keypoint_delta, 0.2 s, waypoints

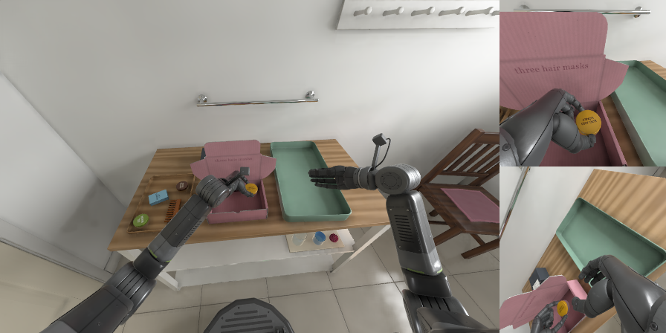R 220 412 404, -92 29 28, 40 65 64, 37, tips 15 21 124, 21 73 125, 4 73 125, -12 74 122, -28 76 109. L -5 517 422, 57 81 14, 23 0 -97, 31, tips 16 -14 124, 15 -76 126, 6 -45 63, -10 -43 56, -22 -42 51. Base. Head -5 42. Camera 633, 0 69 73, 100 0 0

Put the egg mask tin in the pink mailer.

R499500500499497497503503502t500499500i500500500r500500500l500500500 L509500501498500514506500485t501485498i501515497m500500500r500500500l501501501 B500500500 E499499
